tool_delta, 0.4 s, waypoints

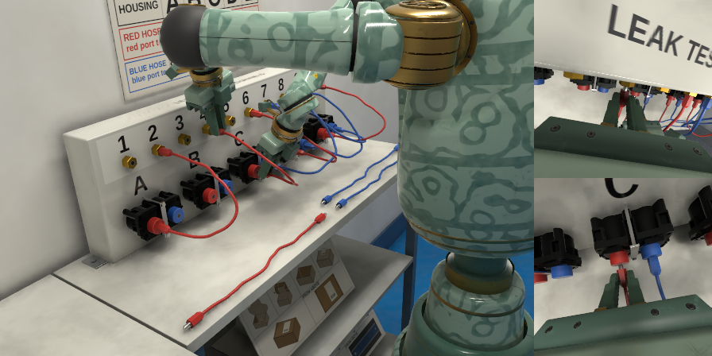R -32 472 1134, -39 87 30, 61 0 79, 15. L -133 342 1097, 5 96 29, 59 -26 76, 13. Base. Camera 554, -3 40 92, 100 6 0

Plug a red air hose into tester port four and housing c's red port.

R506500504501501500485 L507500502500501500487 B500500500
